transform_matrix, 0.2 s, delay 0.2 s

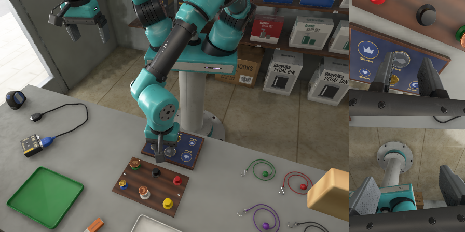R 494 -270 316, 0 0 -100, 0 -100 0, 94. L 713 1 59, 5 0 -100, -1 -100 0, 40. Camera 1085 135 641, -65 -16 -74, -19 98 -5
right matrix: 1.000 0.000 0.000 0.494 0.000 -1.000 -0.001 -0.270 0.000 0.001 -1.000 0.316; gripper: 0.094
left matrix: 0.999 -0.009 0.047 0.713 -0.009 -1.000 0.002 0.001 0.047 -0.002 -0.999 0.059; gripper: 0.040

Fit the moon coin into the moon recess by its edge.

right matrix: 1.000 0.000 0.000 0.494 0.000 -1.000 0.000 -0.270 0.000 0.000 -1.000 0.316
left matrix: 0.995 -0.008 0.101 0.801 -0.008 -1.000 -0.002 -0.025 0.101 0.001 -0.995 0.059
